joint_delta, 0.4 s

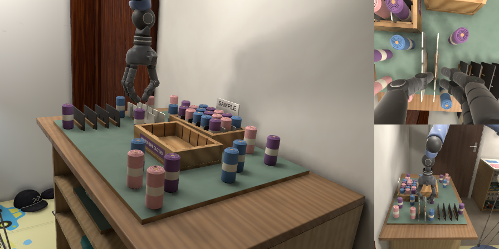R joints 114 -5 -126 102 -48 16 -3, 642 183 112, 0 0 -100, -95 -32 0, 14, tips 0 -19 177, 15 17 178, -15 17 178. Torso joints 716. Base. Camera 479 -918 339, 29 92 -28, 96 -28 8

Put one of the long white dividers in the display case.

R480487486484503491491500t500499500i500500500m500500500 B500500500
